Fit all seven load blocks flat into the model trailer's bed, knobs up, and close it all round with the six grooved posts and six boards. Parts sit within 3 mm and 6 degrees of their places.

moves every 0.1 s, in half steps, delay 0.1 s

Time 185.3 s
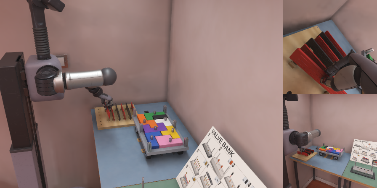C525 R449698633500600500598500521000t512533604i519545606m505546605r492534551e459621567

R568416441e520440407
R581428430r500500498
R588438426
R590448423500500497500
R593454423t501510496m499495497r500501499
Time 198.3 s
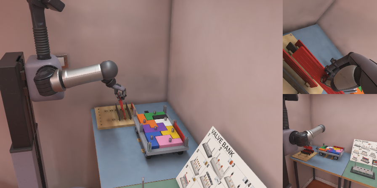C525 R473681627502600500598498522000t512533604i520545606m506545606r492534550e461608552

R608446442r500501498e500482421
R610454441501500496500
R612460440
R612466438501500496500
R612472438r500501499
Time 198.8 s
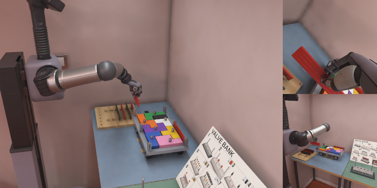C525 R500671612504600501598496522000t512533604i520545606m506545606r492535548e461605536

R615476438501500496500e496506461
R615484438e499516469
R615490438500500494500e502522480
R615498438
R612508440
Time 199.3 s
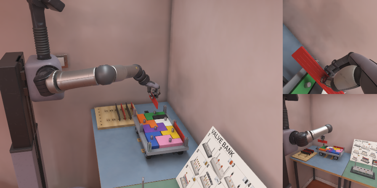C525 R523668600506600501597494522000t512533604i520545606m506545606r492536547e460608530

R601520447501500496500
R585532456
R555536470
R529532483
R510520495
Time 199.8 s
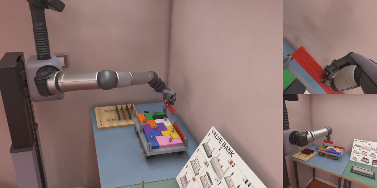C525 R540675591507600502597493522000t512533604i520545606m506545606r492536547e462614533

hold
hold
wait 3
R496496502
R494496503
hold
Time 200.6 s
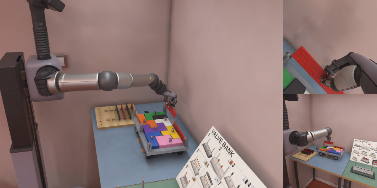C525 R540676591508600502597492522000t512533604i520545606m506545606r492536547e462615533

hold
hold
hold
R499498501498502496500t502511496
R500500503497504494500
R500504503
